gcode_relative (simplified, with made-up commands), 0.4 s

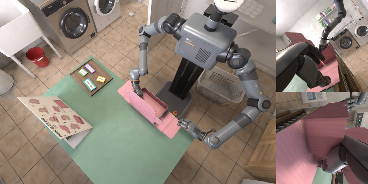R 503 -205 23, 72 -5 -69, 8 100 0, 0, tips 14 38 122, 24 51 125, 6 53 124, -13 53 120. L 446 200 60, -3 -60 -80, 1 80 -60, 46, tips 17 -15 123, 26 -78 125, 6 -78 124, -15 -78 121. Base. Camera 834 98 1124, -33 -26 -91, -61 79 -1

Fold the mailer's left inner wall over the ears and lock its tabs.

T2 G91 G1 X-1.0 Y3.5 Z-3.2 A-0.9 B0.3 C0.0 S46.2
